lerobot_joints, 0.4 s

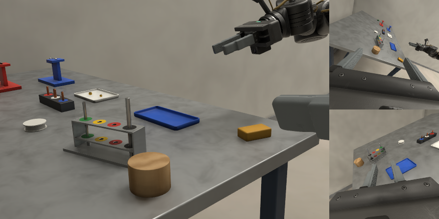R joints 32 66 -35 143 -26 -49 -87, 518 -268 167, 90 34 -28, 33 -94 -6, 36. L joints 31 58 -3 111 -57 20 -95, 543 301 222, 48 -86 -20, -81 -52 27, 110. Torso joints 679. Camera 674 529 271, -2 -96 -29, -100 4 -4
{"right_j1.pos": 31.7, "right_j2.pos": 66.4, "right_j3.pos": -35.0, "right_j4.pos": 143.1, "right_j5.pos": -25.8, "right_j6.pos": -48.7, "right_j7.pos": -87.1, "right_grip.pos": 33, "left_j1.pos": 30.9, "left_j2.pos": 57.8, "left_j3.pos": -3.3, "left_j4.pos": 110.5, "left_j5.pos": -57.1, "left_j6.pos": 20.2, "left_j7.pos": -94.9, "left_grip.pos": 100, "t1.pos": 678.7}

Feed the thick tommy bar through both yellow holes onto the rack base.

{"right_j1.pos": 65.7, "right_j2.pos": 52.8, "right_j3.pos": -55.5, "right_j4.pos": 138.5, "right_j5.pos": -64.7, "right_j6.pos": -52.9, "right_j7.pos": -48.2, "right_grip.pos": 33, "left_j1.pos": 30.8, "left_j2.pos": 57.7, "left_j3.pos": -3.3, "left_j4.pos": 110.4, "left_j5.pos": -57.1, "left_j6.pos": 20.3, "left_j7.pos": -95.1, "left_grip.pos": 100, "t1.pos": 679.6}
